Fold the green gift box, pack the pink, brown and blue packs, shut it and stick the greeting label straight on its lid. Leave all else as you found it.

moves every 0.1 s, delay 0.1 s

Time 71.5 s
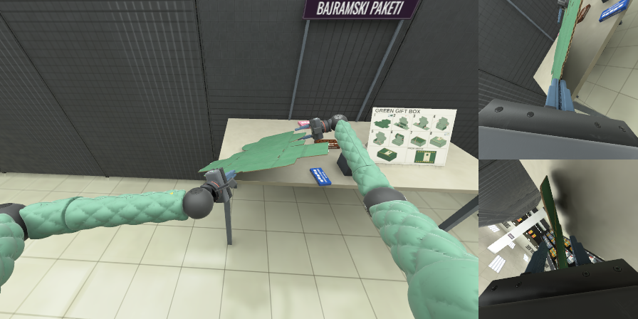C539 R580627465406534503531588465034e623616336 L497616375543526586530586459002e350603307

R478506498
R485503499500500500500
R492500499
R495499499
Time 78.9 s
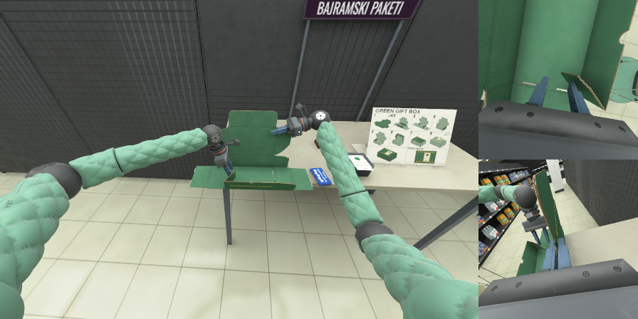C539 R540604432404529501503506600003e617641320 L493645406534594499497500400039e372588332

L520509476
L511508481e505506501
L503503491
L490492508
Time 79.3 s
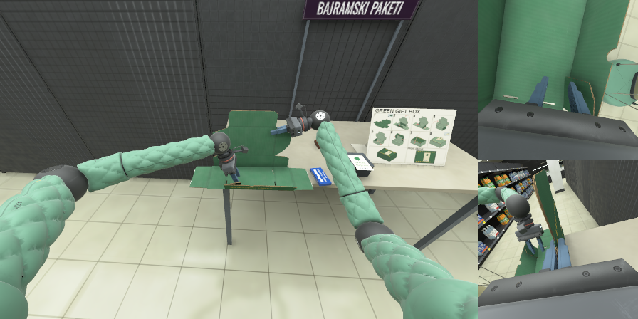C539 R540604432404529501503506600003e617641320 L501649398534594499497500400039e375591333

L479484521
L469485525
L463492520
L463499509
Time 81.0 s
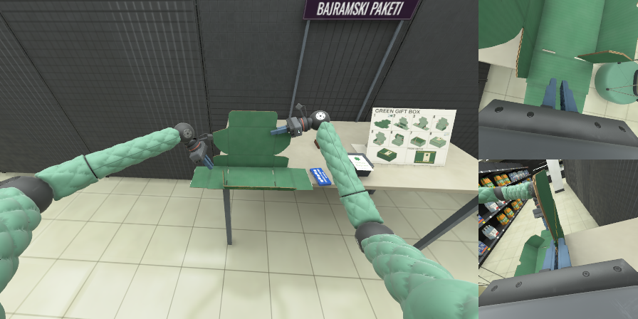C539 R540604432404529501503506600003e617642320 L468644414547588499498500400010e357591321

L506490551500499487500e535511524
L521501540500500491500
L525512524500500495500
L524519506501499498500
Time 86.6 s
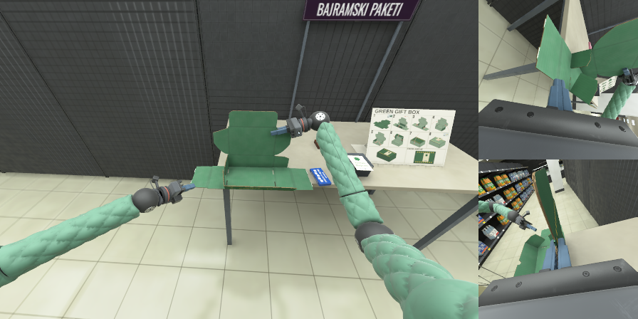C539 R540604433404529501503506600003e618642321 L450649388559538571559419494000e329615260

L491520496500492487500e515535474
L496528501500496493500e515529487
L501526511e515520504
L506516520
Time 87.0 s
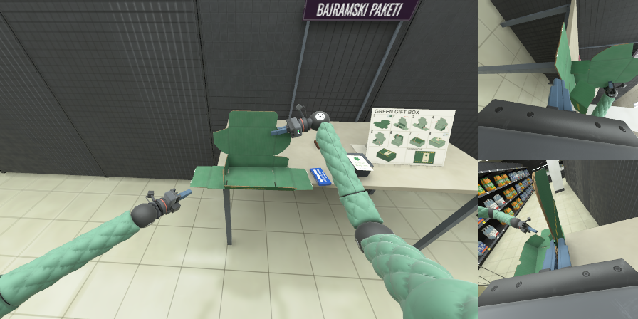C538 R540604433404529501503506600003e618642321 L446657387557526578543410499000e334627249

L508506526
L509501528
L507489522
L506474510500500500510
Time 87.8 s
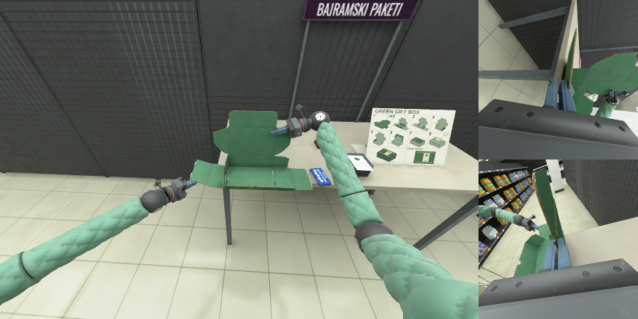C539 R540604433404529501503506600003e618642321 L450651399556532577545411504004e335623264

L509481496478499512500e500468541
L511483495478499509516e505476539
L512486495480498500500
L515490495482496488517
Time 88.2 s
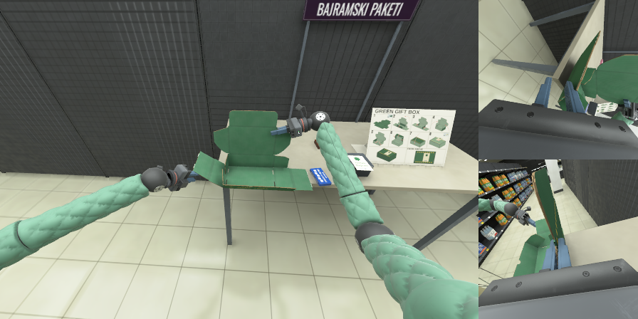C539 R541604433404529503504506600003e618642320 L453643398546560565558424529033e333609278

L516494496485495479500
L516496496486494476519
L519496495487491476500
L523496493486489478524
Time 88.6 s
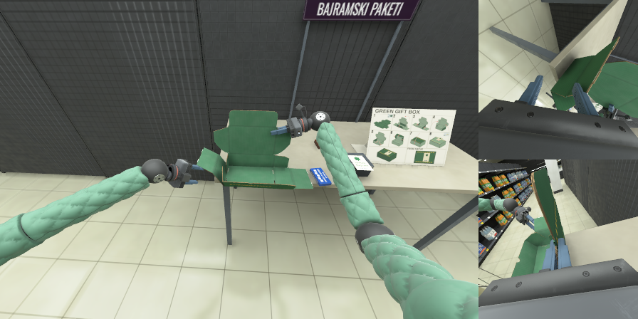C539 R541604433404529503505505600003e618642320 L458639396557561555536422550068e335610280

L528497488486486482500e516526501
L533498485485482487515e524532506
L536500485486479490500e532541507
L536499489489478492504e539545509
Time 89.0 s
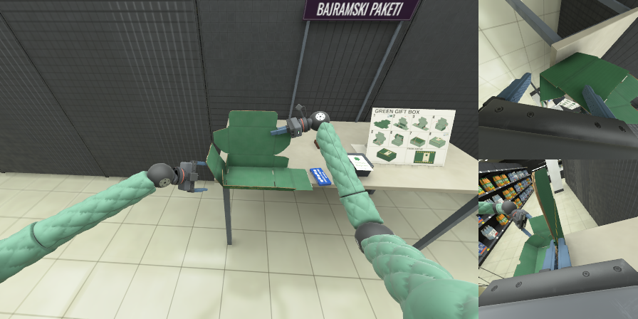C539 R540604433404529502504506600003e618642320 L469639392561557555504428570104e341621279

L534499493492478494500e546548508
L532499496494477495483e559558504
L524496504496480498500e564556504
L512492515497486504480e557539513
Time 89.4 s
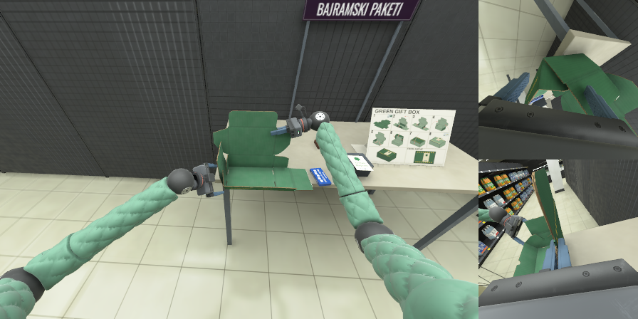C539 R540605433404529501503506600003e617642320 L483639389548559565472440575108e359641282

L505490521499490508500e549524519
L503492521501493511500e543517519
L502494516501495510500e536514514
L502496510501497508500e527510509
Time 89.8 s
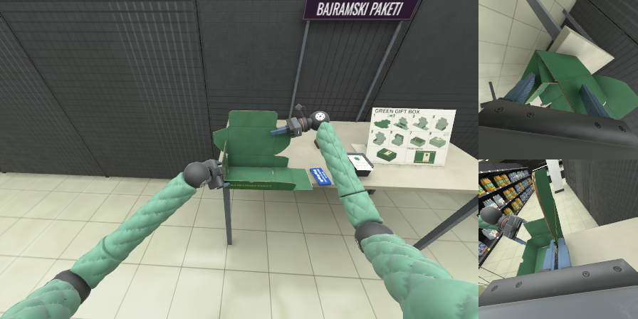C539 R540604433404529502503506600003e617642320 L486636396531564570466439571088e379654287

L500498505501498505500e516506504
hold
L499499501
hold
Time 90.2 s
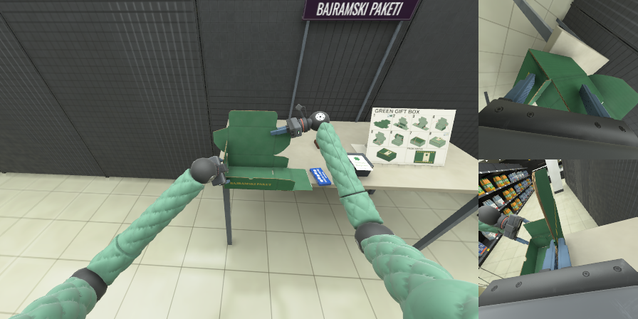C539 R540604433404529502504506600003e617642320 L486635399524566571468436570088e386657289

L500499500501500500503
L503499501499502506500
L507498503496505516504
L509497504494508523500
L510499503493510525500e508471543
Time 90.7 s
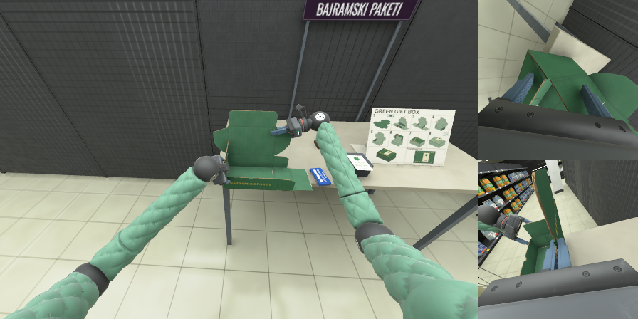C539 R540604433404529502504506600003e617642320 L488635399519570569477435572092e388654294

L510501503492511523500e508471540
L510502503490513521500e510472537
L509504502487515518500
L508506501483515515500
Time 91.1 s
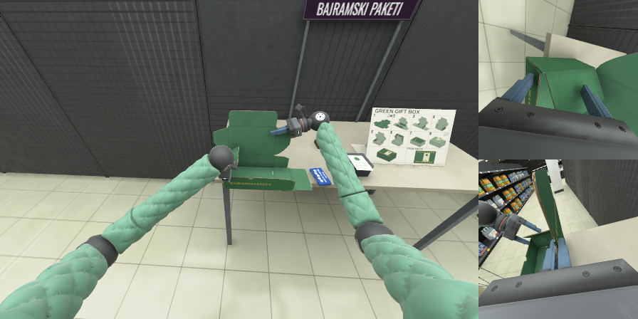C539 R540604433404529502504506600003e617642320 L491635401504581558510442581093e391642310

L506508501480513512500
L506509501478511509504e517479527
L502509500477509508500e507469529
L497509499477508507515e500461529
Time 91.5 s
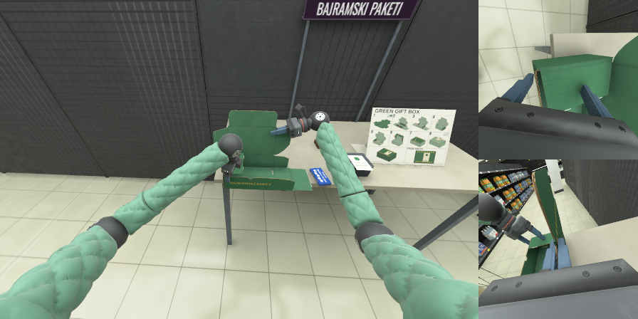C539 R540604433404529502504506600003e617642320 L494639401497594534534469589093e396634321

L492507498482510506500e490457525
L488504499489515506500e481455520
L487502501495519505500e477454516
L488501503499519504491e480459512
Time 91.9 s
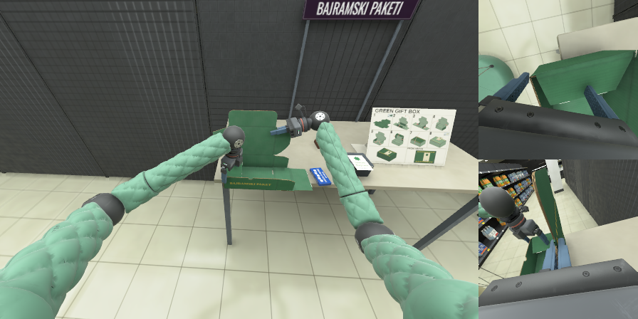C539 R540604432404529502504506600003e617642320 L492642401490599512550495586108e392616332

L490501506501520504500e487471508
L493501510503520505479e495482506
L496501513504521506500e500487506
L498500514504521506485e500488505
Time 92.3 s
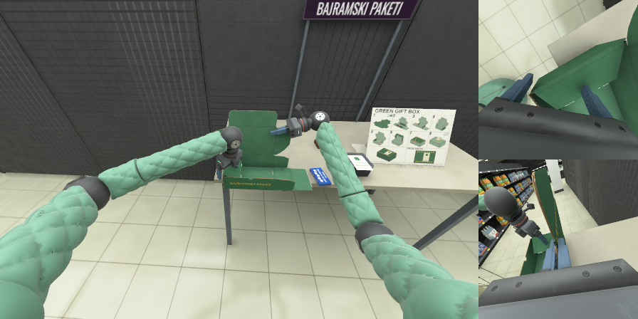C539 R540604432404529502504506600003e617642320 L489642404488598516573498568087e385603335

L500501515504522504500e500489505
L501502517505524503484
L502503518505526503500
L503503518505526502484
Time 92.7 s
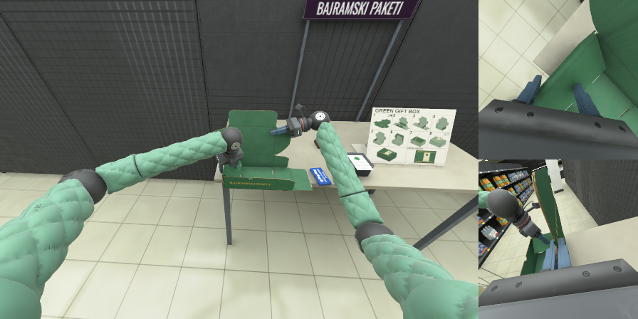C539 R540604432404529502504506600003e617642320 L489642410489596526591499541057e384597337

L503506518504525501500
L504510516503522500493
L502516512501516500500e502502500
L501521507500508500490e504505500
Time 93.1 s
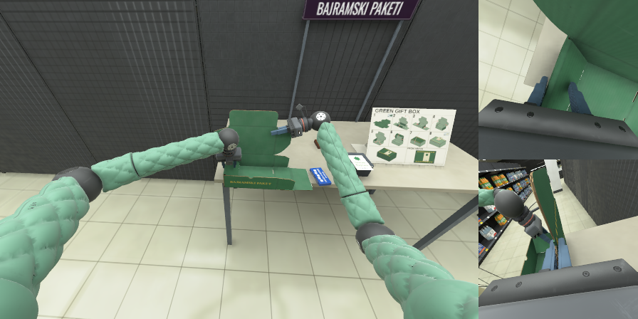C539 R541604433404529503505505600003e618642320 L490644418498594534600500506040e382595337

L499518503500503500500
L498511500501501500490
L495504499
L494501499500499501490
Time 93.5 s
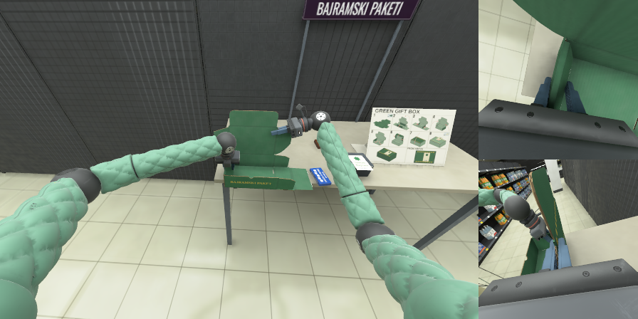C539 R541604433404529503504505600003e618642320 L489650420501594534600500497027e381596336

L493500499500499501490
L493500499500499501490
L493499499
L495499499500499503490
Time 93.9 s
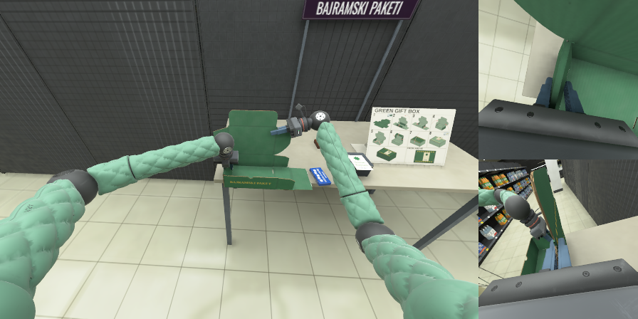C539 R540604432404529502504505600003e617642319 L488650420503594535600498497024e379596334

L496500499500499503490
L497500499500499503490
hold
hold
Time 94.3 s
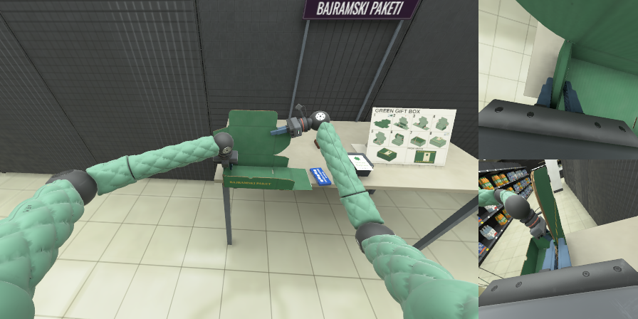C539 R540604432404529503504505600003e617642319 L488650419503594535600498497022e378596334

hold
hold
hold
hold
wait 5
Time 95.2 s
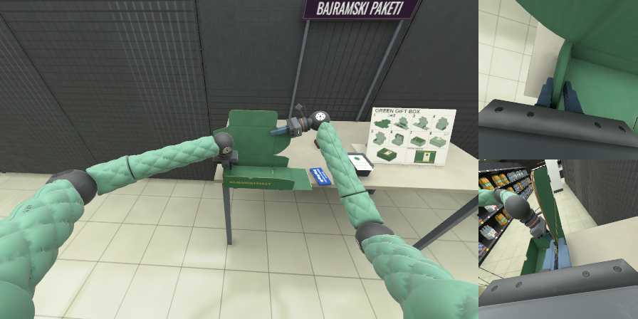C539 R540604432404529502504505600003e617642319 L488649419503594535600498497021e379596334

hold
hold
L497500499500499502522
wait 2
L499499499500499502500
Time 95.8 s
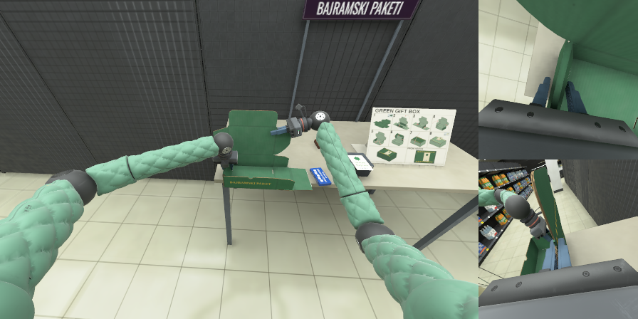C539 R540604432404529502504505600003e617642319 L487650419503594535600498497042e378596334

L498500500500500504500
L498503502500501509500
L498505504500501514500
L499505504501501515500
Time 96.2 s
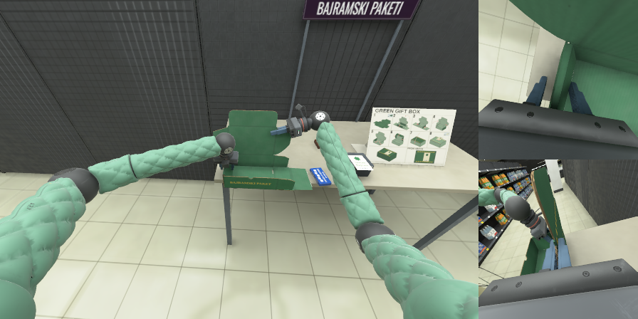C539 R540604432404529502504505600003e618642319 L487650420496594535600505497044e381595336

L498503503501501511500
L498501501500501506500
hold
hold
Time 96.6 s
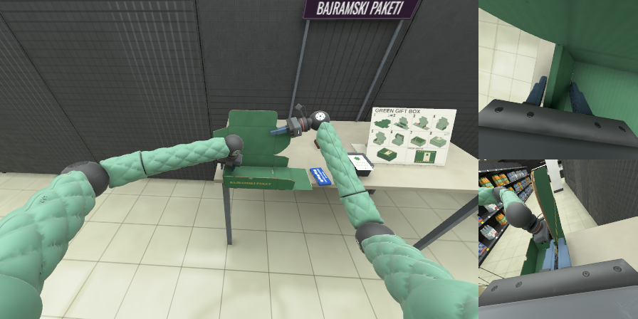C539 R540604432404529502504506600003e617642319 L487652421482592535598521495044e386592340

L498499499501500500460
L498499499501500500460
L498499499500500500460
L498500500500500500490
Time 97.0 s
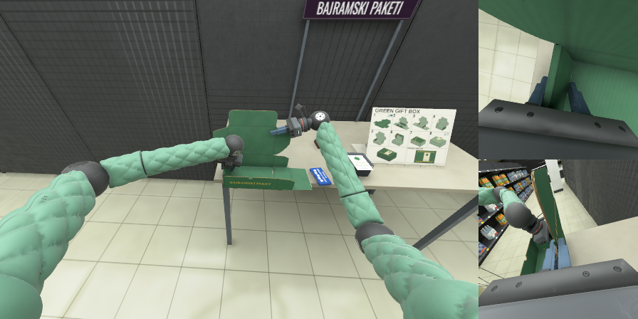C539 R540604432404529502504506600003e617642319 L487652421482592536598521495035e386592340

L500500500500500501490
L500500500500499503490
L499500500500499503490
L498498499500500502478
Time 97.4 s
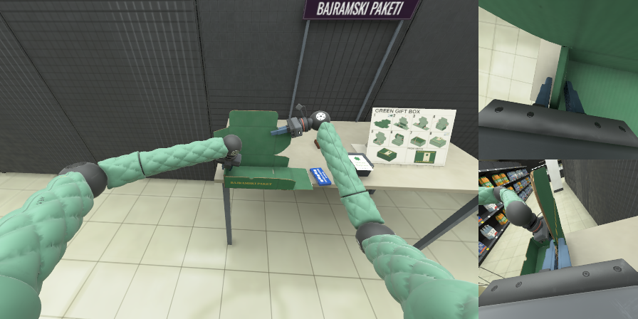C539 R540604432405530502504506600003e618642319 L486652421483592535598520495022e386593339

hold
hold
hold
hold
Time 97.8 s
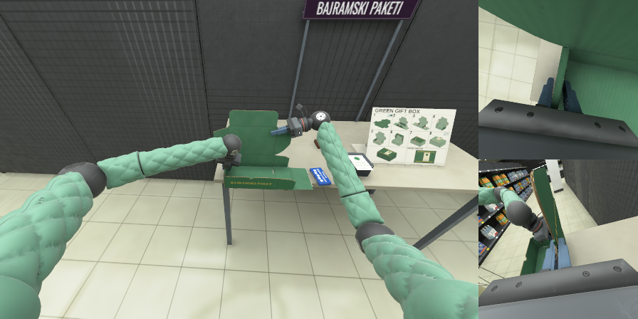C539 R540604432404529502504505600003e617642319 L486652421485592535598518495019e385593339

hold
hold
L499498499500499498500
L501497499499499492500e497504497
L502497499499500489500
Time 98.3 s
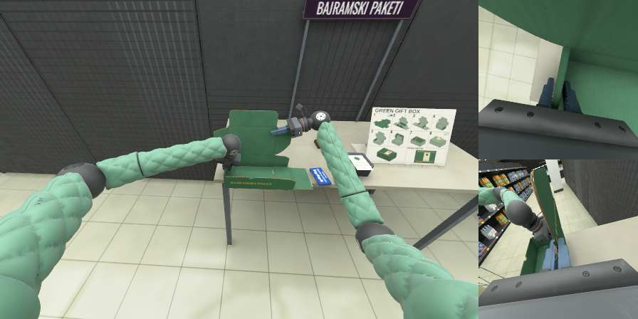C539 R540604432404529502504506600003e617642319 L486652421488593535599515495017e383594338

L503496500500500490500
L502497499500500495500
hold
L502495499
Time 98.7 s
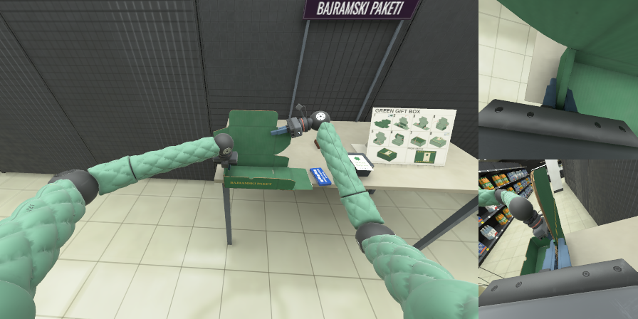C539 R540604432404529502504506600003e618642319 L487652421502594534600500495009e380596334

hold
L502496499500500499508
L501496499
L500496499
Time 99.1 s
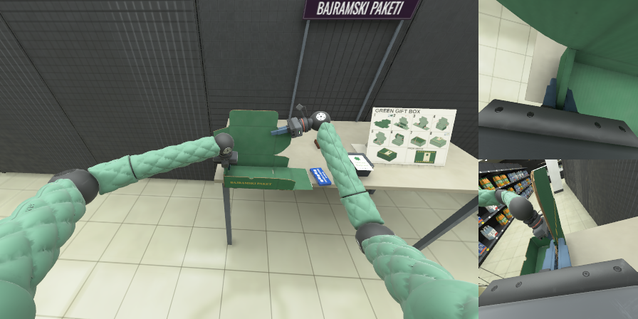C539 R540604432404529502504505600003e617642319 L487652421501594534600501496009e380596335

L500500499
L500505499
L500509499
L500512499
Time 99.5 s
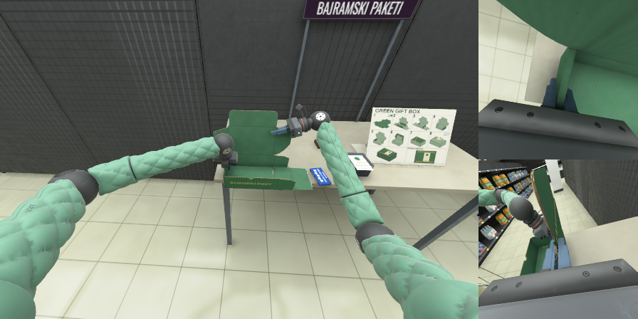C539 R540605432405530502504505600003e618642319 L487652421502594534600500496009e379597334

R499501499 L500512499
R500499499497499501519 L500511499
L500512499
R500498499 L500514500501501501510
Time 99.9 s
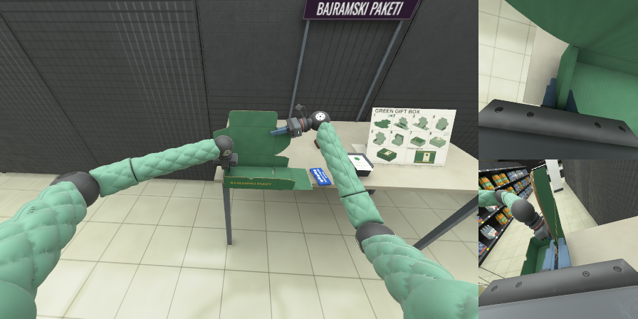C539 R540605432405530502504506600003e618642320 L487655421502594534600500496010e380598334

L498514501503501503500
L496515502504501505515
L495516503505500507500
R499499501500500500500 L495516503506500507505
